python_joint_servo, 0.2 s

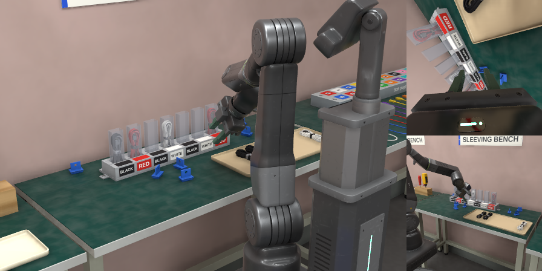R joints 26 8 101 36 40 60, 477 -170 124, 66 9 -74, -72 33 -61, 45. Torso joints 227. Base. Camera -789 907 739, 73 -59 -35, -63 -77 -1
arm.servo_j([0.456, 0.146, 1.756, 0.625, 0.696, 1.045])
arm.gripper.move(0.045)
torso.move(0.227)
base.move(0.000, 0.000, 0.000)

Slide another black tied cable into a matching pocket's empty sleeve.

arm.servo_j([0.582, 0.169, 1.768, 0.739, 0.714, 1.169])
